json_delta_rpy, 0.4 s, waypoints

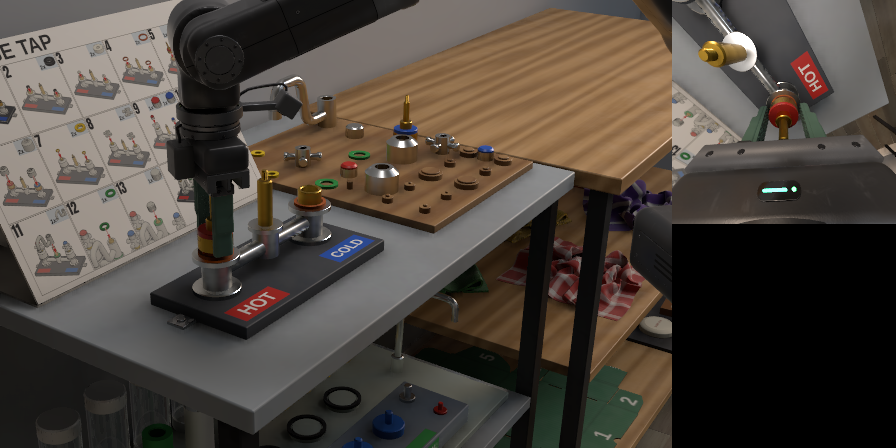R 105 674 84, 0 0 -100, -98 -22 0, 45. Base. Camera -925 768 546, 89 -20 -40, -21 -98 1

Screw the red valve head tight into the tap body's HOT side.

{"arm": {"position": {"x": 0.3, "y": -0.9, "z": 1.1}, "rotation": {"roll": -0.1, "pitch": 0.0, "yaw": 12.5}}, "base": {"forward": 0.0, "left": -0.1, "turn_left": 0.0}}
